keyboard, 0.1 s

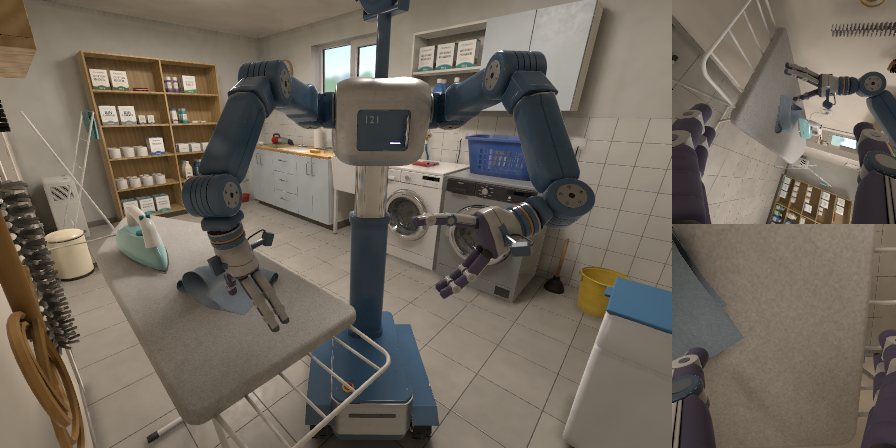R -165 361 520, 15 98 13, 72 -3 -69, 126, tips 0 -80 143, 12 89 139, -12 90 139. L 176 244 500, -91 40 -4, -40 -92 -1, 126, tips 0 76 146, 12 -74 147, -12 -74 147. Camera 1296, 0 34 94, 100 0 0

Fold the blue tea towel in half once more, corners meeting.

R> d3 f8 s1 e1
